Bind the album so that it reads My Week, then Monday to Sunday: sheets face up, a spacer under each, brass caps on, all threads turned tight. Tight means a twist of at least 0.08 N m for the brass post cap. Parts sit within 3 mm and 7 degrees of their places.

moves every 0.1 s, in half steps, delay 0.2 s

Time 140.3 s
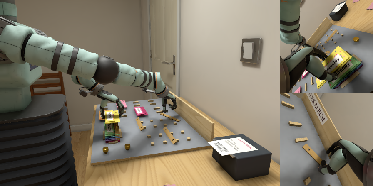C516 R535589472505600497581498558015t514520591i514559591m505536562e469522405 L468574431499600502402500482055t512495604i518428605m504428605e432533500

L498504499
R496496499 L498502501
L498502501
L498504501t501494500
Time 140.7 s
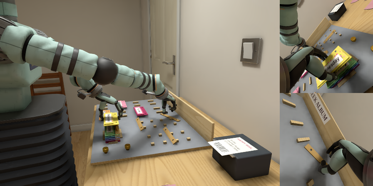C516 R535590472505600497581497558015t514520591i514559591m505536562e469522405 L468576431499600502402500482055t512495604i518428605m504428605e432534500

L498506499
hold
hold
L498496501
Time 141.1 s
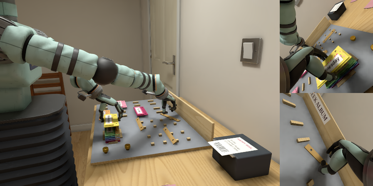C516 R535589472505600497581497558015t514520591i514559591m505536562e469522405 L468577431499600502402500483054t513495604i518428605m504428605e432534500

hold
L498498501
L498510501e502496499
L498522499
L498526499
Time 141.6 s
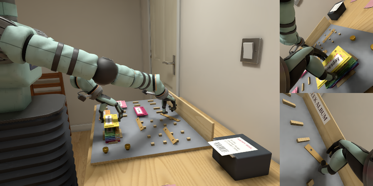C516 R535589472505600497581497558015t514520591i514559591m505536562e469522405 L468578431499600502402500482054t513495604i518428605m504428605e432534500

L498524501
L498514501
hold
hold
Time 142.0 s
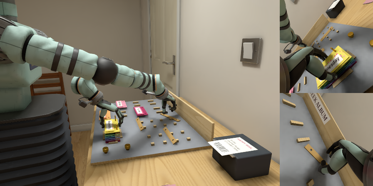C516 R535590472505600497581497558015t514520591i514559591m505536562e469522405 L468584431499600502402500482054t513495604i518428605m504428605e431535500

hold
Lt500497500i500502500m500501500
Lt499500500i500501500m500501500
Lt500501500i500499500m500499500
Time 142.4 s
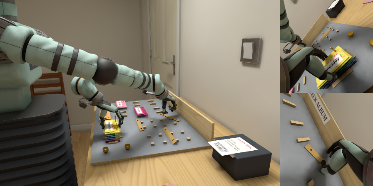C516 R535589472505600497581497558015t514520591i514559591m505536562e469522405 L468584431499600502402500483055t513496604i518428605m504428605e431535500

Lt500502500i500498500m500498500
Lt500502500i500497500m500497500
Lt500503500i500497500m500496500
Lt500504500i500495500m500495500
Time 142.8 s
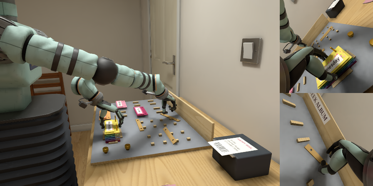C516 R535589472505600497581497558015t514520591i514559591m505536562e469522405 L468584431499600502402500483059t513498604i518426605m504426606e431535500

Lt500503500
Lt500501500
hold
hold
hold
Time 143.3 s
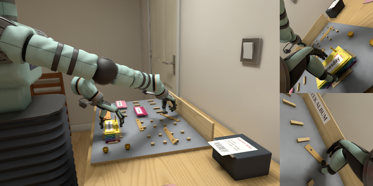C516 R535589472505600497581497558015t514520591i514559591m505536562e469522405 L468584431499600502402500483067t513501604i518421605m504421605e431535500

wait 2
L498486501
L497466503
R496504499 L493450517
R498516499 L485444537
R498522499 L476456560e497488560
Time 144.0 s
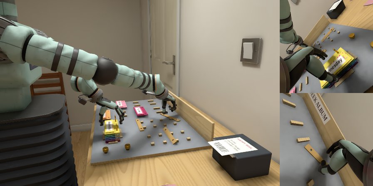C516 R535591472505600497581497558015t514520591i514559591m505536562e469523406 L467576433499600501402500483067t513501604i518421605m504421605e432534502

R496518501 L471482579
R494512500 L470502589500498500500
R494508498 L468514591
R496502499 L468518591
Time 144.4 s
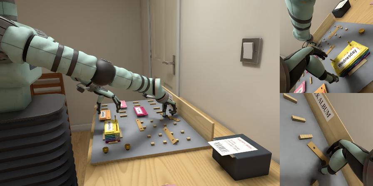C516 R535595472505600497581498558015t514520591i514559591m505536562e466524410 L461573451500600501402500482067t513501604i518421605m504421605e428534518

L468518589500500500500e456490589
L468520589e452484588
L470522589e445482582
L473526578e445484569
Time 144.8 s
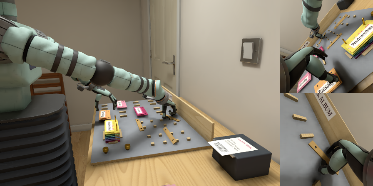C516 R535596472505600497581497558015t514520590i514559591m505536562e465525411 L455577468500600500402500482067t513501604i518421605m504421605e418532538

L478532560500498500500e452490551
Rt501501500 L485528537e468494530
L494512515
hold
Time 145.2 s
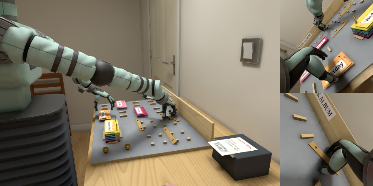C516 R535596472505600497581498558015t514520590i514559591m505536562e466525411 L450584482500600500402500481067t513501604i518421605m504421605e407530549

hold
hold
hold
hold
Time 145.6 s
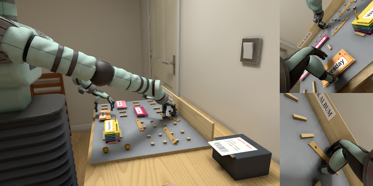C516 R535596472505600497581498558015t514520590i514559591m505536562e465525411 L450585483500600500402500481067t513501604i518421605m504421605e407530550

hold
Rt500499500 L499498496
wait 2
L498496499
Rt500502501i500498501
Rt500504500i500496500
Ri500495500
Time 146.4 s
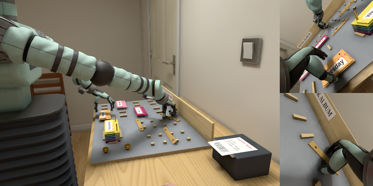C516 R535596472505600497581497558014t514520591i514558592m505536562e465525411 L450584482500600500402500481067t513501604i518421605m504421605e407530549

Rt500504500i501495500
Ri500495500
Rt500502500i500495500
Rt500502500i500495500
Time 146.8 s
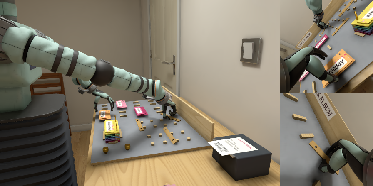C516 R535596472505600497581497558007t514524591i515552592m505536562e465525411 L450584482500600500402500481067t513501604i518421605m504421605e407530549

Rt500499499i500499499
Rt500502498i500497498m500500498
Rm500500497
R495494496t501504499i501497499
R495480496i501496499m500500497
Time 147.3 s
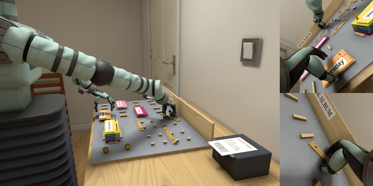C516 R535596472505600497581498558006t514525590i515551591m505536560e465525411 L450584482500600500402500481067t513501604i518421605m504421605e407530549

R497462497t500504499i501495498m500500497
R499438498t500505498i501494498
R495416496m500500497
R490402493500502500500e533452451
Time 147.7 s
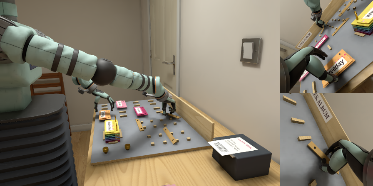C516 R535588472506600497582497558006t515525591i515551592m505536557e469522405 L451585483500600500402500481067t513501604i518421605m504421605e407530549

R482398484500506500500
R465410463501510502500m500501498
R448428443501514502500
R433454431501518502500
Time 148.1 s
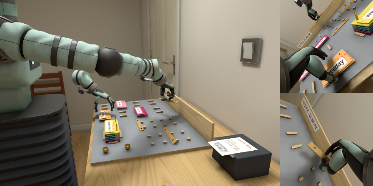C516 R531568468506600497584497554006t515525591i516551592m505537555e476512390 L451585483500600500402500481067t513501604i518421605m504421605e407530549

R427478423501518504500
R425488420501518504500
R423492420501518504500
R423494421501518504500e484488425
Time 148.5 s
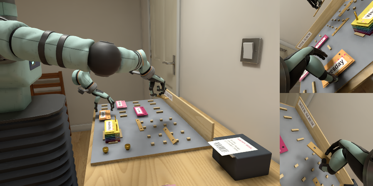C516 R514561449504600498591497541007t515525591i516551592m505537554e476510370 L450584482500600500402500481067t513501604i518421605m504421605e407530549

R425494422501518504500e481484430
R423494421501518504500
R423500421501518504500
R428520425501518504500
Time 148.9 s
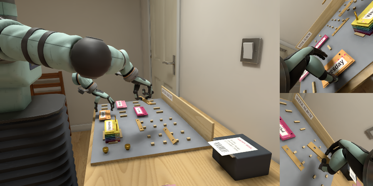C516 R497560432503600500596498528007t515525591i516551592m505537554e471507353 L450584482500600500402500481067t513501604i518421605m504421605e407530549

R438540434501516504500
R456558456499510504500
R477566479
R490542493
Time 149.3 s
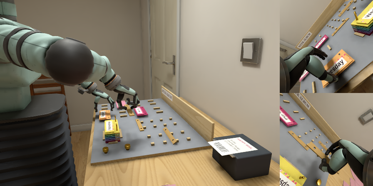C516 R486570420500600500598500519007t515525591i516551592m505537554e464510342 L450584482500600500402500481067t513501604i518421605m504421605e407530549

R496512499
hold
hold
Rt501505498i501494497m499498499
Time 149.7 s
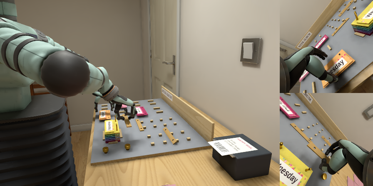C516 R485574420500600500598500519007t515525591i516551592m505537554e463514342 L451584482500600500402500481067t513501604i518421605m504421605e407530549

hold
hold
Rm500498500
hold
Rm500499501
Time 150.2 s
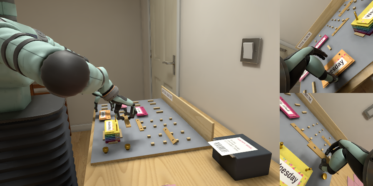C516 R485574420500600500598500519005t515525591i516551592m505534553e463514342 L451584482500600500402500481067t513501604i518421605m504421605e407530549

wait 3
R480498519502502501500 L498510499
R459498540e516522538 L498522499
R453498547502500501500e518526547 L500522500
R454500545 L499518502
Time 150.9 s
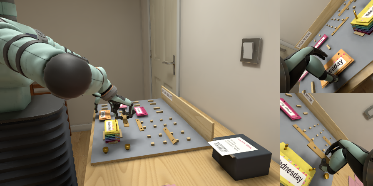C516 R480574425500600501598500518005t515525591i516551592m504534554e465516346 L451588482500600500402500481067t513501604i518421605m504421605e407531549

R463502533 L498512499
R475502522502500501500 L496506499
R486502513
R493504504
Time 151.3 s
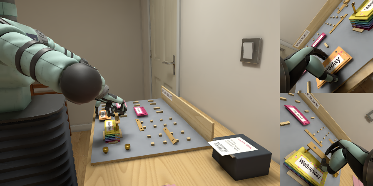C516 R473575432499600502598501518005t515525591i516551592m504534554e467522354 L451591482500600500402500481067t513501604i518421605m504421605e406533548

R498504501
R498504499
R498504499
R498504499
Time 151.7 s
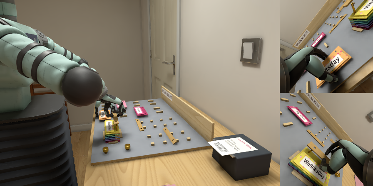C516 R473577432499600502598501518005t515525591i516551592m504534554e466523355 L451591482500600500402500481067t513501604i518421605m504421605e406533548

R498504499
R498504499
R498502499
hold
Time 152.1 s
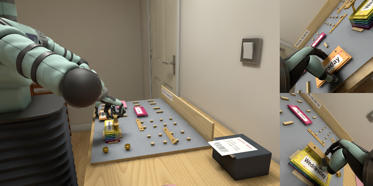C516 R473578432499600502598501518005t515525591i516551592m504534554e466524355 L451591482500600500402500481067t513501604i518421605m504421605e406533548

hold
R498496499501500498500
R500496500499500496500
hold
R498500499
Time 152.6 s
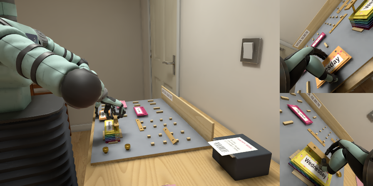C516 R473578432500600502598500518005t515525591i516551592m504534554e466525355 L451591482500600500402500481067t513501604i518421605m504421605e406533548

R498502499
hold
R498500499
hold
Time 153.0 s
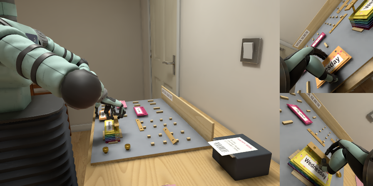C516 R473579432501600502598499518005t515525591i516551592m504534554e466525355 L451591482500600500402500481067t513501604i518421605m504421605e406533548

hold
hold
R498506499 Lt500494500i500506500m500505500
R498516499
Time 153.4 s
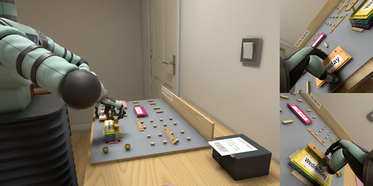C516 R473579432501600502598499518005t515525591i516551592m504534554e466525355 L451591482500600500402500481067t513501604i518421605m504421605e406533548

R498520501 Lt500494500i500506500m500505500
R498518499 Lt500494500i500506500m500505500
R498510499 Lt500499500i500501500m500505500
Lt500499500i500501500m500500499
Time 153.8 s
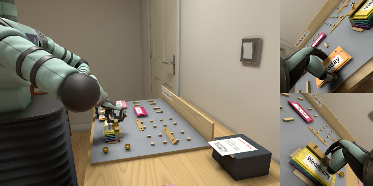C516 R473584432501600502598499518005t515525591i516551592m504534554e464528355 L451591482500600500402500481055t513495604i518428605m504427606e406533548

Lt500494500i500503500m500500499
Lt500493500
Li500504500m500502500
hold
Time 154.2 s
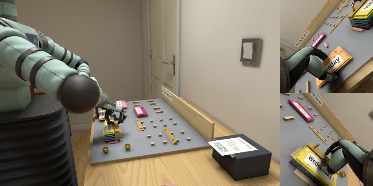C516 R473584432501600502598499518005t515525591i516551592m504534554e464528355 L451591482500600500402500481055t513495604i518428605m504427605e406533548

hold
Rt500503499i500497499
Rt501500500i500499500
Rt500499500i500501500
Rt500498500i500502500
Rt499497500i500503500
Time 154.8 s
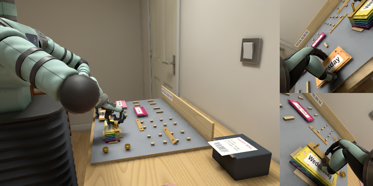C516 R473584432501600502598499518005t516524591i516551592m504534554e464528355 L451591482500600500402500481055t513495604i518428605m504427605e406533548

Rt499494500i499508500m500501504
Rt499497500m501500505
Rm501500505
Rm501501504
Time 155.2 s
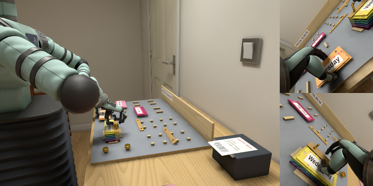C516 R473584432501600502598499518014t515519591i515557592m505534557e464528355 L451591482500600500402500481055t513495604i518428605m504427605e406533548

Rm500502504
hold
hold
hold
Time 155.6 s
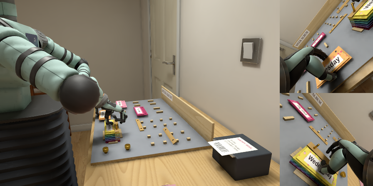C516 R473584432501600502598499518015t514520591i515559592m505536561e464528355 L451591482500600500402500481055t513495604i518428605m504427605e406533548

hold
R501486496 L501490498
R506468493e510474493 L501476498
R522458481 L508464488
R546460463 L522456473
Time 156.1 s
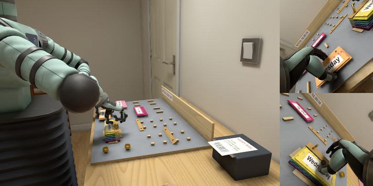C516 R474580431501600502598499518015t514520591i515559592m505536562e465525354 L451588482500600500402500481055t513495604i518428605m504427605e406532549

R562466449499498502500 L538454455e550490464
R572474439 L549456439e561490449
R576480439498498499500 L555460431e562492437
R576482439 L558464429e559492434
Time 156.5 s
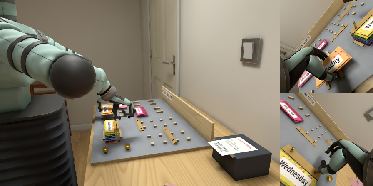C516 R487574421500600501598500519015t514520591i515559592m505536562e464513343 L459580473500600500402500481055t513495604i518428605m504427605e416530541

R570484445 L559466432e555490431
R560484451498500499500 L557468431e550486429
R541486466 L551476438
R517492486500500500500 L544492448
